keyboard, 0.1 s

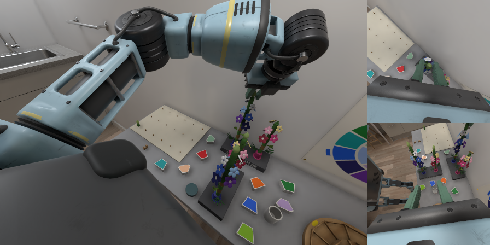R 306 193 100, -54 73 41, 61 0 79, 42. L 230 241 401, 4 87 50, 100 0 -9, 22. Base. Head 44 42. Camera 523, 0 67 74, 100 0 0

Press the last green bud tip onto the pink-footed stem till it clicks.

-
